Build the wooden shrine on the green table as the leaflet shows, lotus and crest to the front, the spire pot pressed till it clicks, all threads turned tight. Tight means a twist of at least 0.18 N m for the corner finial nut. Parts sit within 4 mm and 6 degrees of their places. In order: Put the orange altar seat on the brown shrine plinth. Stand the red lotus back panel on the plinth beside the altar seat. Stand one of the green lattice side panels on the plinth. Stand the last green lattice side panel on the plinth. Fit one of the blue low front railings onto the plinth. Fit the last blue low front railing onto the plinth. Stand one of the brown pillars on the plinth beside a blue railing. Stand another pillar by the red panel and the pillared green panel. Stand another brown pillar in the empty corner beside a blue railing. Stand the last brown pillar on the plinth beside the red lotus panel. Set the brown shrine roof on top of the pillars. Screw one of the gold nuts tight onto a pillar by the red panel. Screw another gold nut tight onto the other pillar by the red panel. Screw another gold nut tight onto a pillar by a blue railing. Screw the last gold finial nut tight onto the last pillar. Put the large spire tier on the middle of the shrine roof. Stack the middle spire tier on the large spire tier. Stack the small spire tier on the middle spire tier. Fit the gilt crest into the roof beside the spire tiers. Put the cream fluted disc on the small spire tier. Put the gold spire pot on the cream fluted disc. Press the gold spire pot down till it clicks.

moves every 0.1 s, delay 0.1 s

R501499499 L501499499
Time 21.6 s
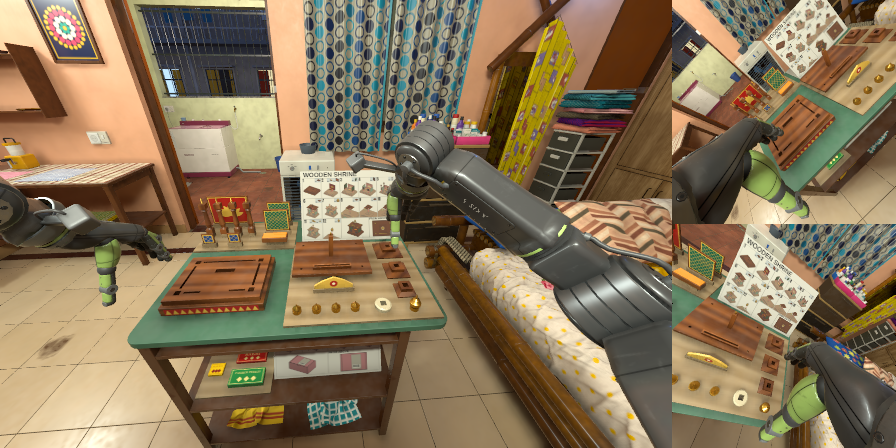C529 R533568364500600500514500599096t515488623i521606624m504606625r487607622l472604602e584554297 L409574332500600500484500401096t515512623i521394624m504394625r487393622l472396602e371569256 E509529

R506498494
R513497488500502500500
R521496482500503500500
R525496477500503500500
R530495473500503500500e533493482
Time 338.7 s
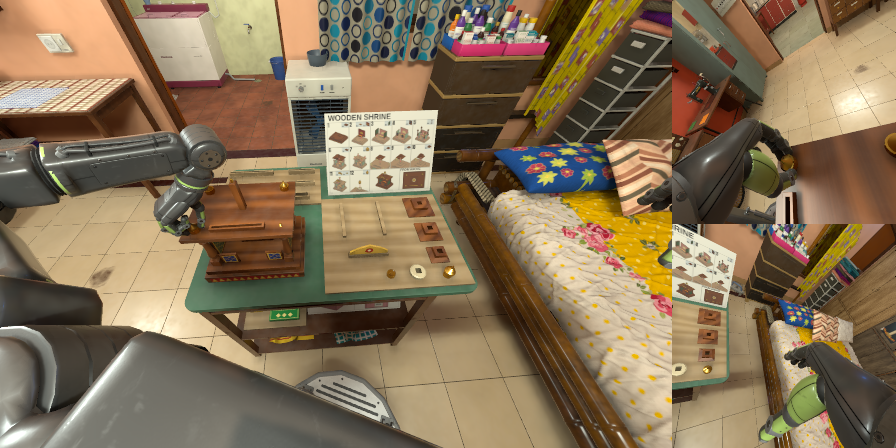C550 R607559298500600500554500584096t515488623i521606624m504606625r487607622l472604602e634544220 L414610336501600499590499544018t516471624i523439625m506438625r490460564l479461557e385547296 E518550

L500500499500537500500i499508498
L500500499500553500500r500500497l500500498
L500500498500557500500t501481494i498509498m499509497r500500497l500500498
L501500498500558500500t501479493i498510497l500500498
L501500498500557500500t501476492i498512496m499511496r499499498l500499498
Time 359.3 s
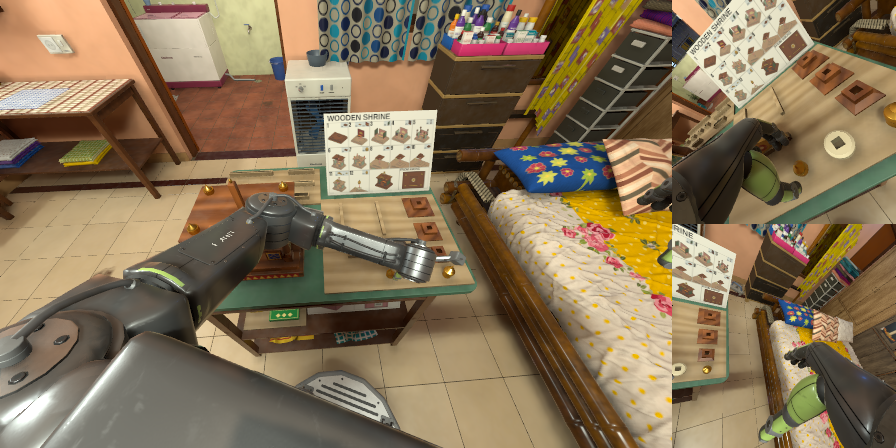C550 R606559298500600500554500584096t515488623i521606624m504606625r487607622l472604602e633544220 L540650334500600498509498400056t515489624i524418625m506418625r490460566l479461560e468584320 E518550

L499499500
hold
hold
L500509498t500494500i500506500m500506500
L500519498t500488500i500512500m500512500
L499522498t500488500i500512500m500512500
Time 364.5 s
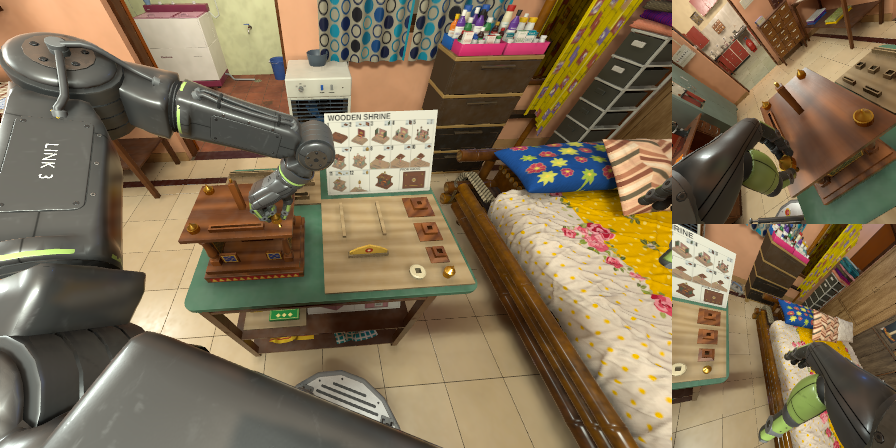C550 R606559298500600500554500584096t515488623i521606624m504606625r487607622l472604602e633544220 L465605341501600498600499501016t515470624i524440625m506437626r490457556l478458551e425528322 E518550

L501508500
L500507499
L499507499
L499504499
hold
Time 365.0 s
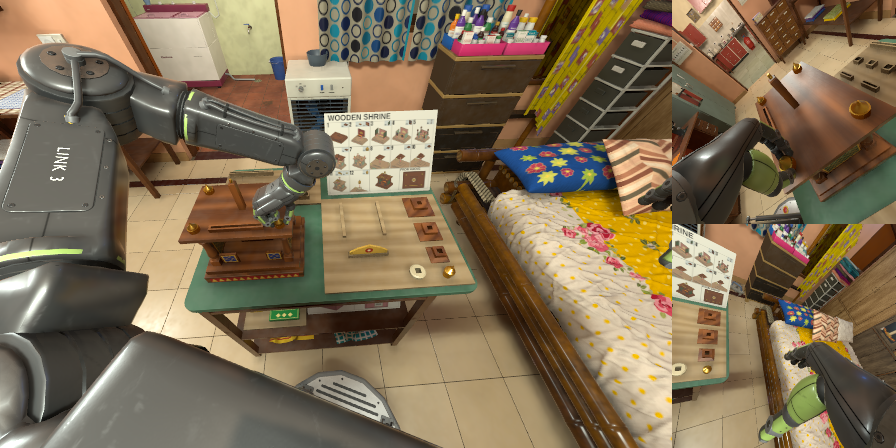C550 R606559298500600500554500584096t515488623i521606624m504606625r487607622l472604602e633544220 L466609341501600498600499501016t514470624i524440625m505438625r490457556l478458551e426530323 E518550

Lt501479493
hold
L499501500500504500500
L499501500500523499500
L500501499500543499500e486494493
L500501499500553500500
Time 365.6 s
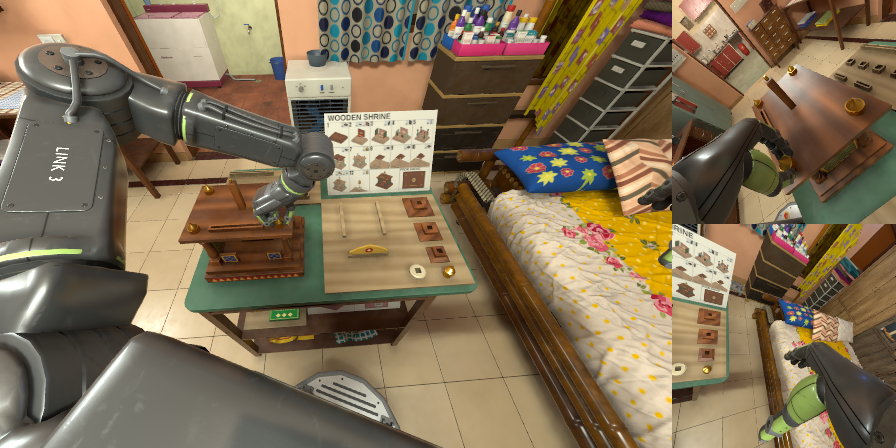C550 R606559298500600500554500584096t515488623i521606624m504606625r487607622l472604602e633544220 L466609342502600498599498487016t514470624i523440625m505437625r490457556l478458551e424530322 E518550

L500501499500556500500e465505486
L500501498500557499500e452519480
L500502498500557499500m500513495e443529472
L500501498500557499500
L500501498500556499500
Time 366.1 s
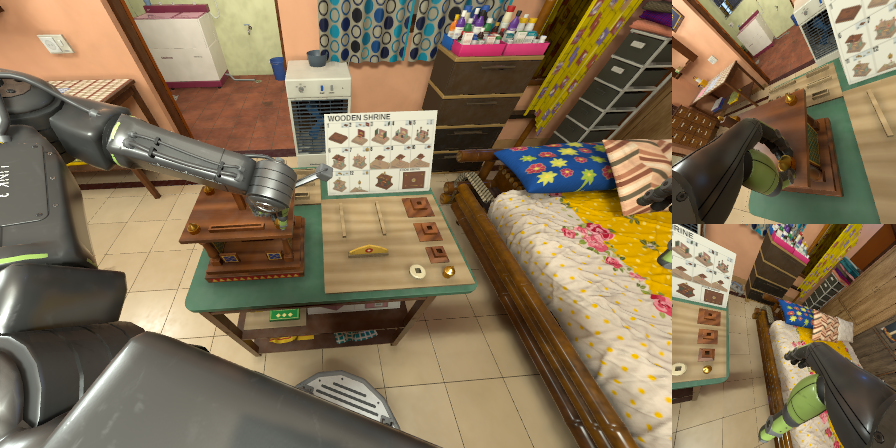C550 R607559298500600500554500584096t515488623i521606624m504606625r487607622l472604602e633544220 L466609342501600498542497409016t514470624i523440625m505438625r490457556l478458551e404535313 E518550

L500501498501552500500
L499501498501548500500
L499502498500544499500
L499502499500540499500
L499501499500537499500
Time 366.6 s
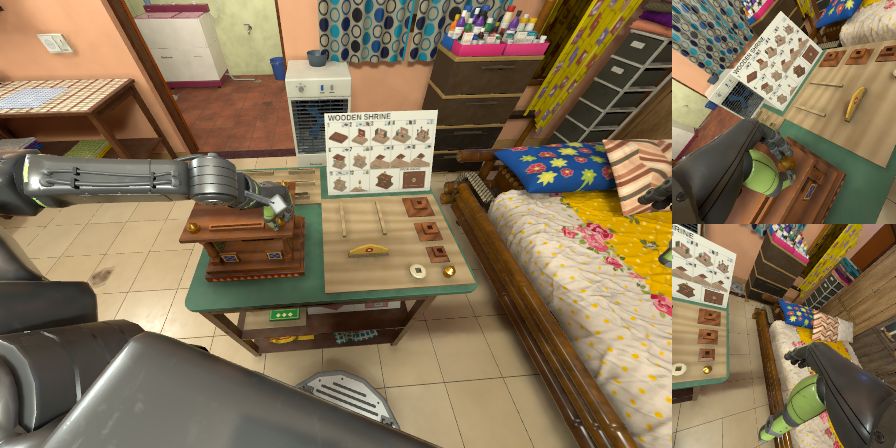C550 R607559298500600500554500584096t515488623i521606624m504606625r487607622l472604602e634544220 L466609342500600498461499408016t514470624i523440625m506438625r490457556l478458551e384545294 E518550

L499501499500536499500
L499502500500536499500
L499502500500536500500e504503507
L499501500500538500500
L499501500500541499500t500479493m500511495
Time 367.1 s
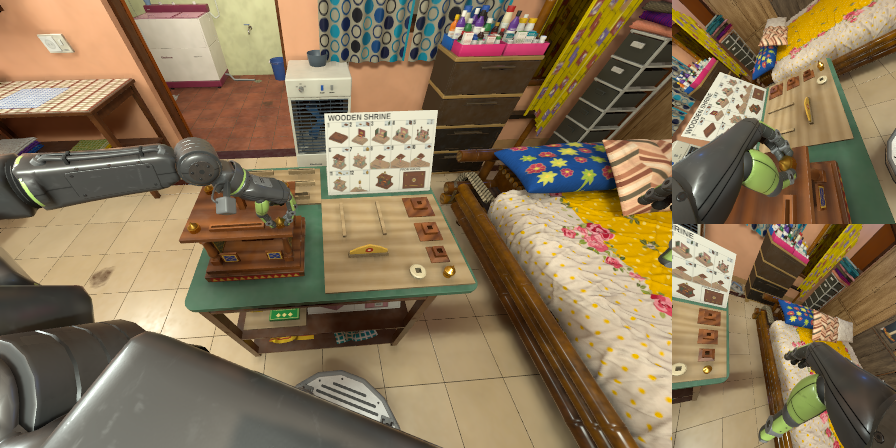C550 R607559298500600500554500584096t515488623i521606624m504606625r487607622l472604602e634544220 L466609342501600499412501453016t515470624i523440625m506438625r490457556l478458551e383547292 E518550

L499501500500542499500
L499501500500546500500
L499501500500552500500
L499501501499556500500
L499501501499557500500
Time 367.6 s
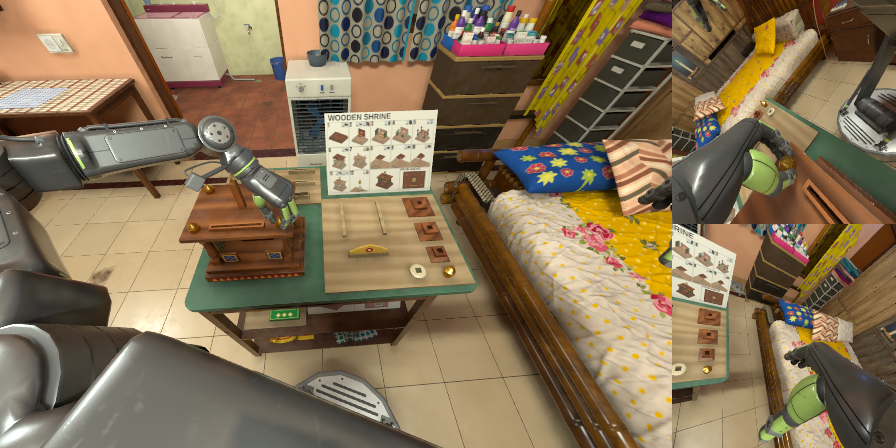C550 R607559298500600500554500584096t515488623i521606624m504606625r487607622l472604602e634544220 L466608342501600500408501538016t515470624i524440625m506438625r490457556l478458551e392546304 E518550

L500501501500556500500e540499532
L500501501500556500500
L500501501500557500500e540495524
L500501500500556500500
L500501500500556501500t500478493m500512495
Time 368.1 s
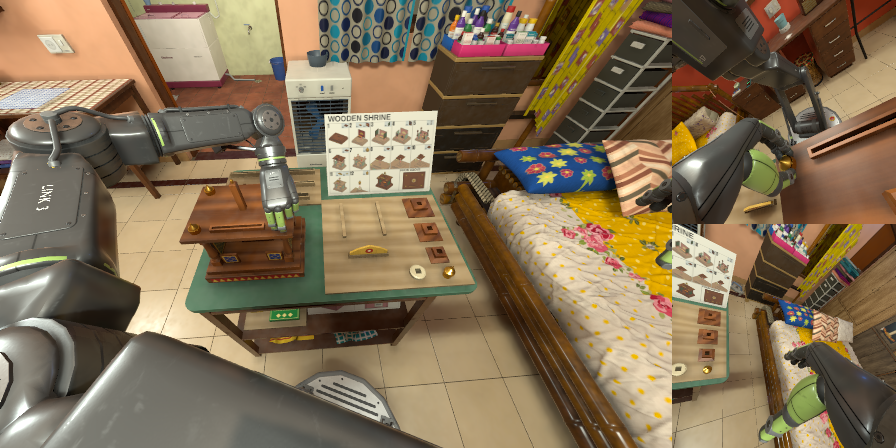C550 R607560298500600500554500584096t515488623i521606624m504606625r487607622l472604602e634544220 L466609342503600499485501599016t515470624i524440625m506438625r490457556l478458551e412546320 E518550

L500501500500556501500e527495511
L501501500500557500500e521489507
L500500500500556500500e517483504
L500500500500540501500
L500501500500518501500
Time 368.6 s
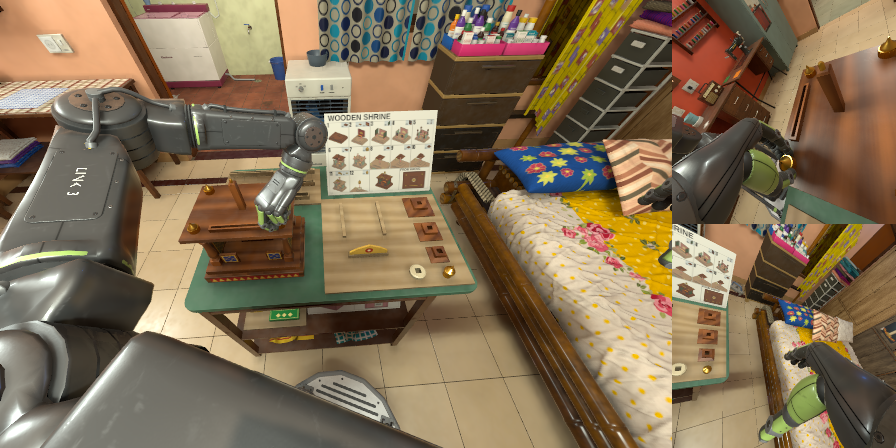C550 R606559298500600500554500584096t515488623i521606624m504606625r487607622l472604602e633544220 L466609342503600499577499564016t514470624i524440625m507438625r490457556l478458551e424541324 E518550

Lt501480493m499512495
hold
Lt501482495i499507498m499511496
Lt500492498i499503499m500505498
L499501499500498500500t500501500i500499500m501500500
L499501499500497500500t500502500i500497500m501497500
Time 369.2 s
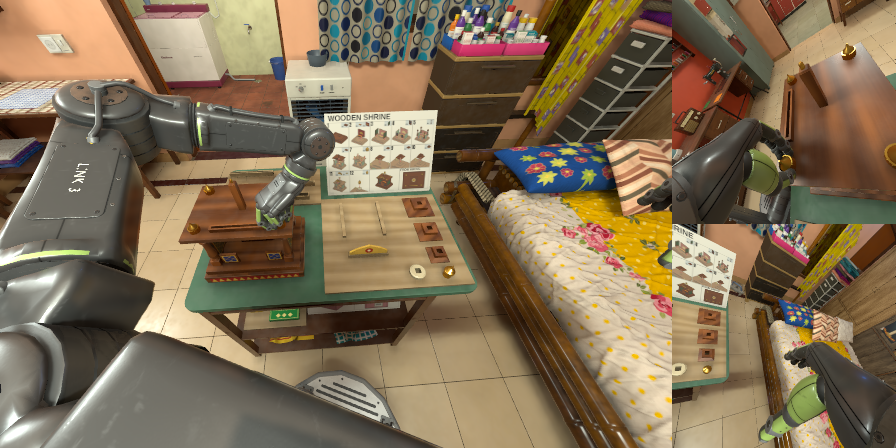C550 R606559298500600500554500584096t515488623i521606624m504606625r487607622l472604602e633544220 L466609342501600498586500551017t514470624i524440625m506437625r490457556l478458551e425540325 E518550

L499501499500497499500t500504500i500496500m500496500
L499499499501482499500t500509500i500488500m499490500r500501502l500501501e498499499
L499496499501460500500t501508500i500490500r500502506l500501503
L499496499500447500500t501505500m500495500r500501504l500501503
L499498498500445500500t501501500r500503504l501502506e482506494
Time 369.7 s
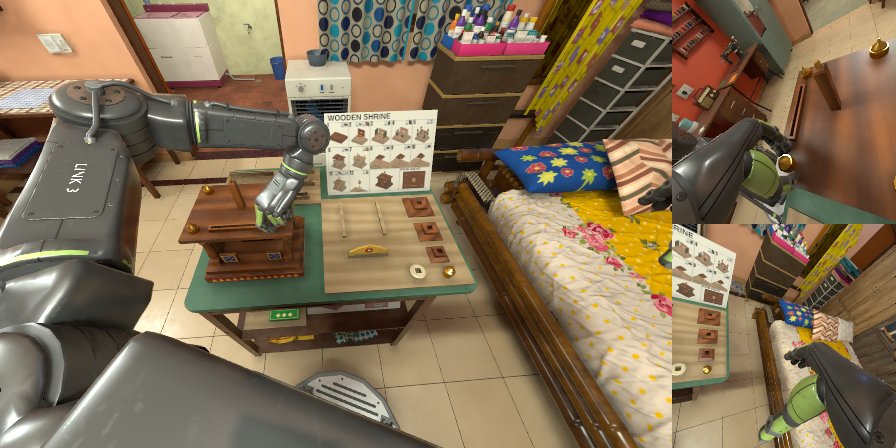C550 R606559298500600500554500584096t515488623i521606624m504606625r487607622l472604602e633544220 L466609342502600499567499575035t514479624i524429625m506428626r490458558l478459552e423540324 E518550

L499498498500444500500r500502504l500501503
L499498499500444499500t500499500l500500503e471503487
L499499499500444499500l500500502
L499498498500444499500r500500502e462502477
L499499498500444499500
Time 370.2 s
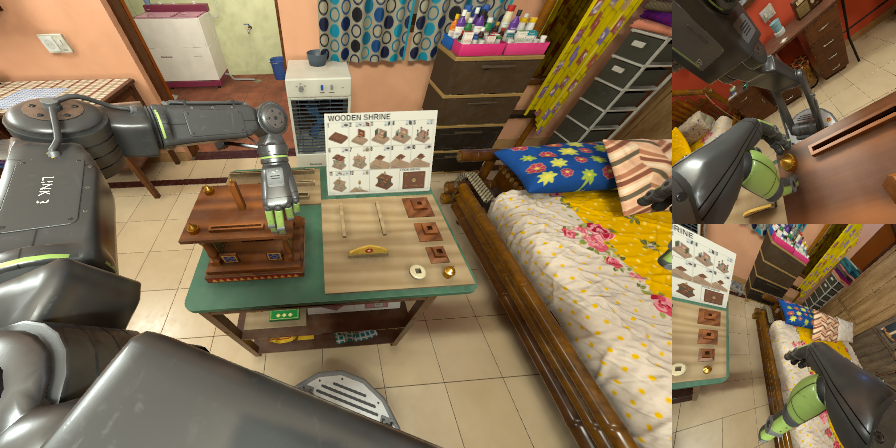C550 R606559298500600500554500584096t515488623i521606624m504606625r487607622l472604602e633544219 L466609342501600499470501595037t515479624i524427625m507427625r490461564l478460558e410543318 E518550

L499499499501444500500r500499501l501500501
L499499499501444500500r500499501e462503466
L500498498501445499500
L500498498501448499500
L500499498501454499500
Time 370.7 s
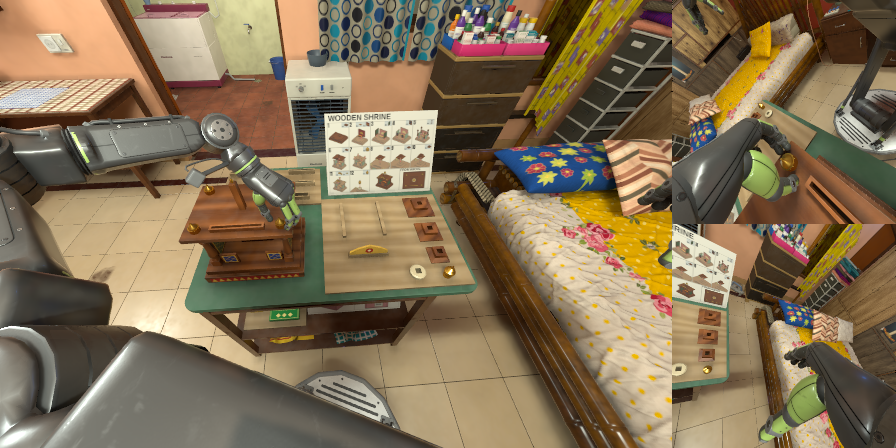C550 R607559298500600500554500584096t515488623i521606624m504606625r487607622l472604602e634544220 L466608342501600499403501523037t515479624i524427625m507427625r490460566l479461559e390545302 E518550

L500499499501458500500e486502479
L501499499500461500500
L502498498500463499500
L501499498500464499500e494509493
L500499499500463500500
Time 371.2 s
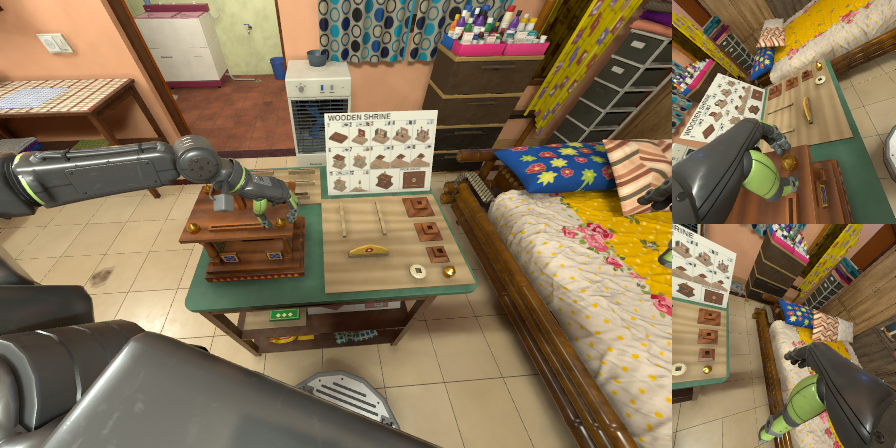C550 R607559298500600500554500584096t515488623i521606624m504606625r487607622l472604602e634544220 L466608342501600498414500449037t515479624i524427625m507427625r490460566l479461559e382546291 E518550

L499500499500462500500
L500498500501462500500
L500498500501459500500
L501499500500455500500
L501499500500451500500
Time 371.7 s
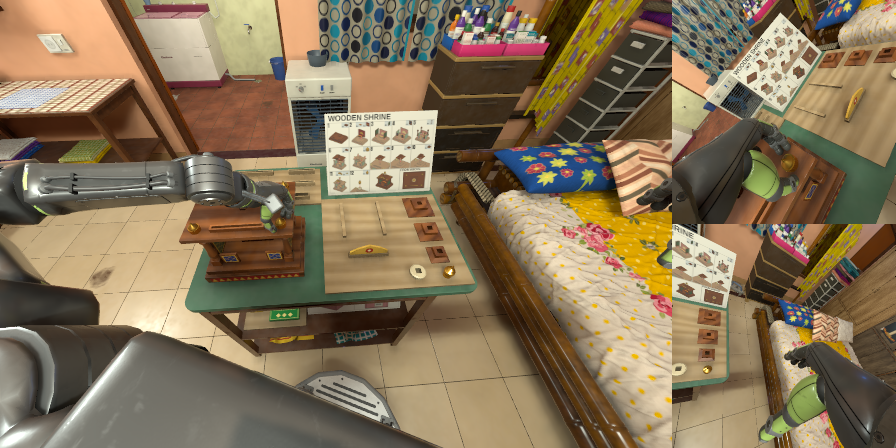C550 R607559298500600500554500584096t515488623i521606624m504606625r487607622l472604602e634544220 L465609342501600498467499406037t515479624i524427625m507427625r490460566l479461559e385548295 E518550

L500499499500447501500e544489545
L499499499500444501500
L500499500500443501500e550493538
L499501499499443501500e551490531
L499501498499444501500e547481523
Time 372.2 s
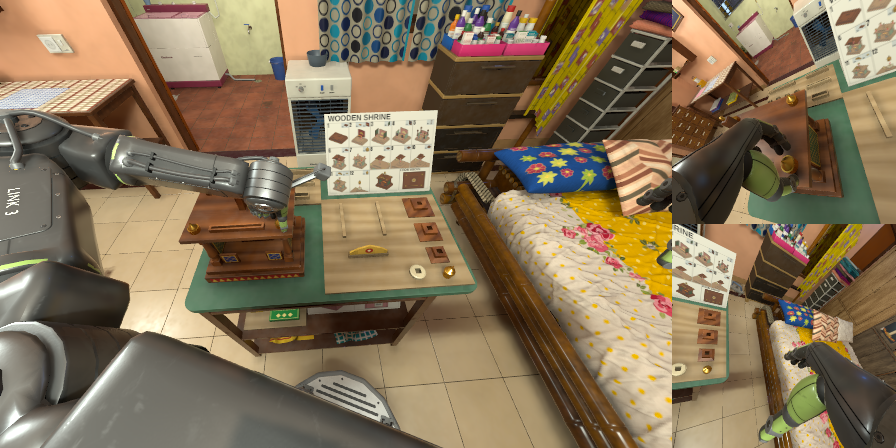C550 R607559298500600500554500584096t515488623i521606624m504606625r487607622l472604602e633544220 L466609342502600499560498420037t515479624i524427625m507427625r490460566l479461559e406543316 E518550

L499500498499456501500e534481514
L499500499499478501500
L498499499
L498499499500499500500
hold
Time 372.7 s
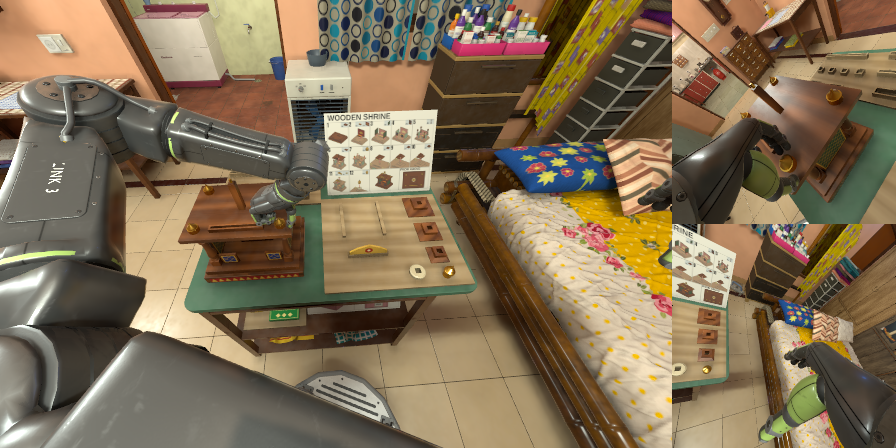C550 R606559298500600500554500584096t515488623i521606624m504606625r487607622l472604602e633544220 L466609341501600498595498469037t515479624i524427625m507427625r490460566l479461559e419538322 E518550

hold
Lt500489500i500511500m500512500
hold
Lt500497499i500501500m499502499
Lt501490497i499502499m499503498r500500498l500500499
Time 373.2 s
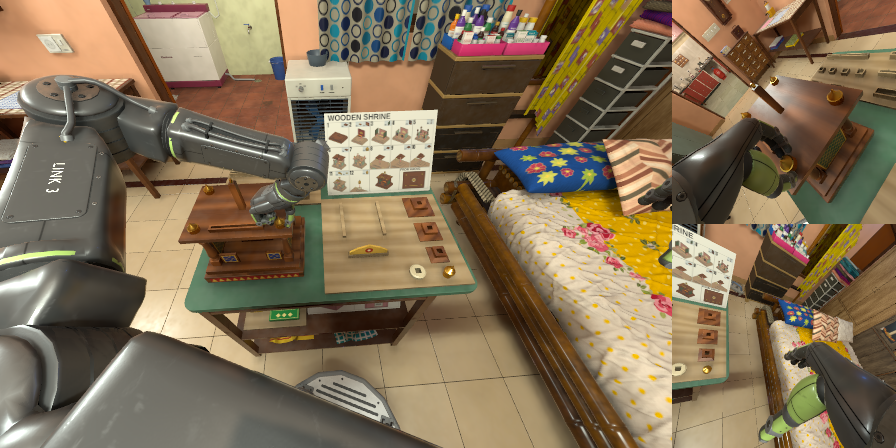C550 R606559298500600500554500584096t515488623i521606624m504606625r487607622l472604602e633544220 L466609341502600498595498469022t515472625i524435625m507435626r490460566l479461559e419538322 E518550

Lt502481494i499506498m499508496r500500497l500500497
Lt503475492i498512497m500512496
L499499499500513500500t502481494i499508498m500510497r500500497
L498499499500535500500t501486495i499505498m500508497r500500497l501499498
L498500499500550500500l501499498e467495483
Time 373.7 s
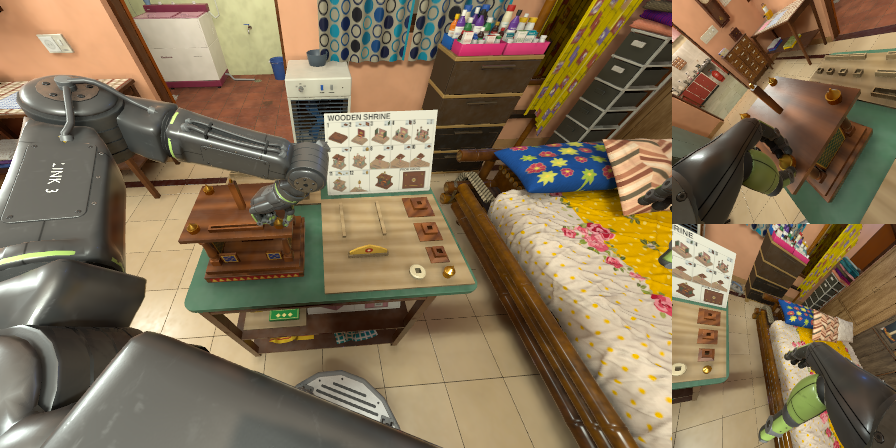C550 R606559298500600500554500584096t515488623i521606624m504606625r487607622l472604602e633544220 L466609341501600498593498462017t516468624i523437625m506435625r490460563l479461557e418538322 E518550

L498500499500555500500t500484495m500509497r500500497l501499498
L498500499500556500500t500481493i499507498m500509496l500500498
L498500499500557499500t500479493i499508498m499510496r500499497l500500498e447511460
L498499499500556499500t500478492i499509498m499511496l500500498
L499500499501551499500l500499498
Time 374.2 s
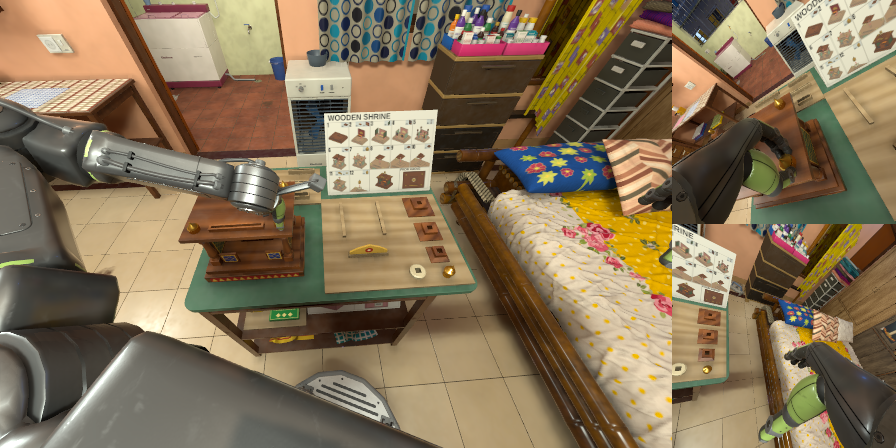C550 R606559298500600500554500584096t515488623i521606624m504606625r487607622l472604602e633544220 L465609341501600498529498404017t516468623i523437624m506436625r490460559l479460554e397539308 E518550

L499500500501547499500r499499498
L499500500500543500500
L499500500500538500500
L499500500500536499500m500511495r500498499
L499500500500536499500
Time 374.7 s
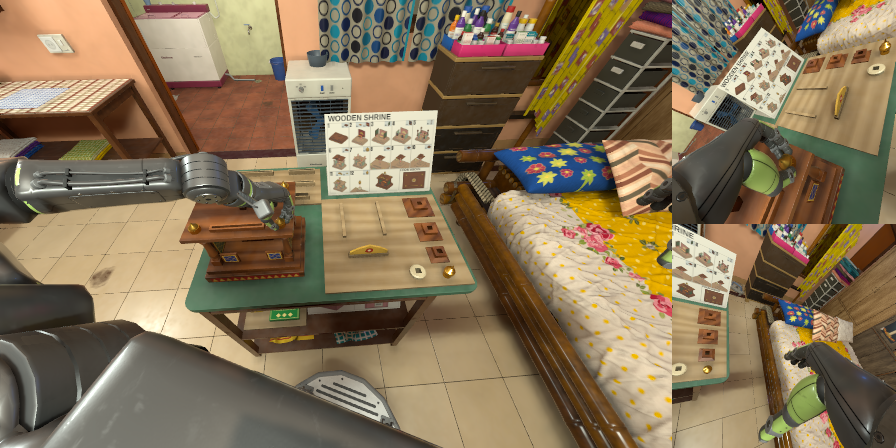C550 R607559298500600500554500584096t515488623i521606624m504606625r487607622l472604602e634544220 L465609342500600499440499420016t516468624i523437625m506436625r490459556l478459551e383546292 E518550

L499500500500535499500
L500500501500535499500e504504508
L500500501499538500500
L500500500499541500500
L500500500500543500500
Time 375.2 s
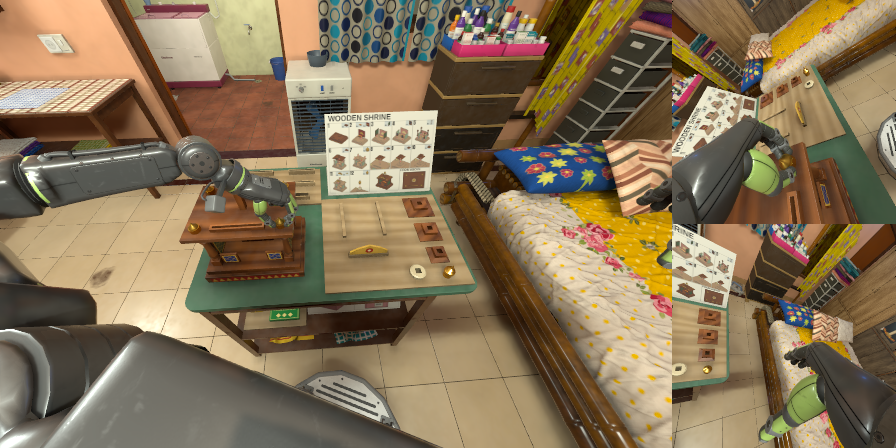C550 R607559298500600500554500584096t515488623i521606624m504606625r487607622l472604602e634544220 L465609342501600500406501467016t516468624i523438625m506436624r490457556l478459551e384548293 E518550

L500500500500548500500
L501500500499555500500e533496537
L501500500499557500500
L501500499499556500500e541495535
L501500499500557500500t499478492
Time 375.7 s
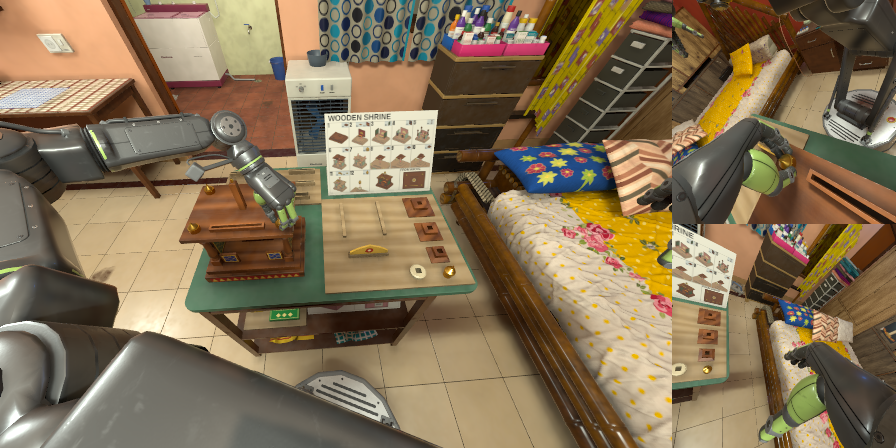C550 R607559298500600500554500584096t515488623i521606624m504606625r487607622l472604602e634544220 L466609342502600500420501561016t516468624i523437625m506436624r490457556l478459551e397546309 E518550

L501499499500557501500
L500499498500557501500e540498524
L500500498500557501500
L500500498500557501500e531495514
L500499498500558502500
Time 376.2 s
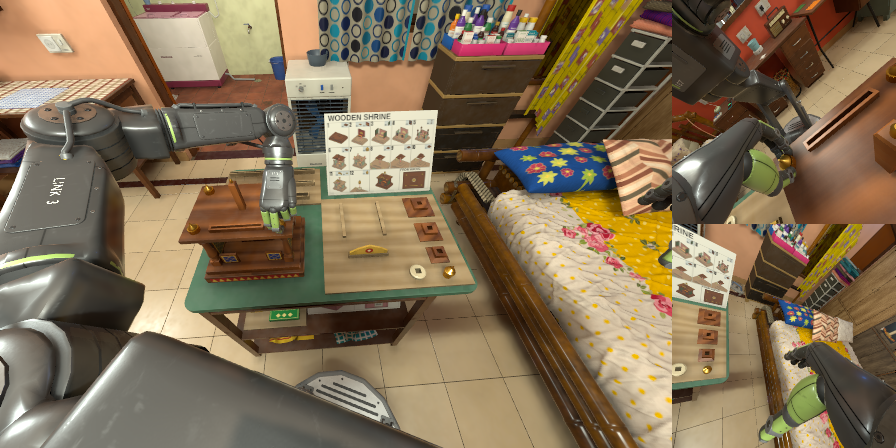C550 R606559298500600500554500584096t515488623i521606624m504606625r487607622l472604602e634544219 L466609341503600500502500600016t515468624i523438625m506436625r490457556l478459551e416545321 E518550

L500499498500557502500e520493507
L499499498500552501500e517484504
L499499498500531501500
L498499498500512501500
hold
